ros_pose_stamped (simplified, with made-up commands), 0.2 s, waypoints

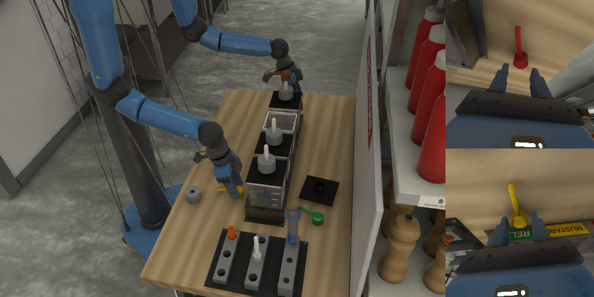R 388 -242 31, 26 1 -97, -6 100 0, 46. L 522 258 55, 34 3 -94, -8 100 0, 46. Base. Camera 656 -1042 920, -26 71 -65, 96 26 -10
right_pose: {position: {x: 0.3879, y: -0.2423, z: 0.0309}, orientation: {x: -0.032, y: 0.991, z: 0.003, w: 0.131}}
right_gripper: {position: 0.0455}
left_pose: {position: {x: 0.5224, y: 0.2579, z: 0.0552}, orientation: {x: -0.042, y: 0.984, z: 0.006, w: 0.175}}
left_gripper: {position: 0.0458}
base: {forward: 0.0000, left: 0.0000, turn_left: 0.000}

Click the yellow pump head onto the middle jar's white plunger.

right_pose: {position: {x: 0.3889, y: -0.2427, z: 0.0206}, orientation: {x: -0.033, y: 0.990, z: 0.005, w: 0.133}}
left_pose: {position: {x: 0.5232, y: 0.2579, z: 0.0555}, orientation: {x: -0.042, y: 0.984, z: 0.006, w: 0.175}}
base: {forward: 0.0003, left: 0.0000, turn_left: 0.000}
